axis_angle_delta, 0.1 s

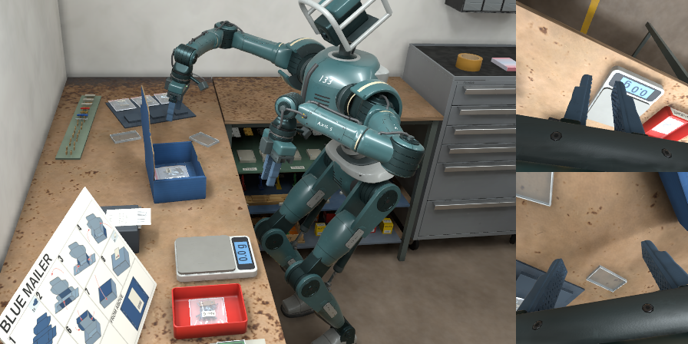R 505 -267 139, 17 -12 -98, 53 85 -2, 88. L 403 290 172, 20 0 -98, 1 100 0, 24. Base. Camera 968 1421 913, -37 -79 -50, -92 39 6

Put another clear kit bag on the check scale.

right position: -1.2 -5.6 0.0; rotation: -0.08 -0.02 -1.00 7.6
left position: 0.0 0.0 0.0
base: 0.0 0.0 0.0
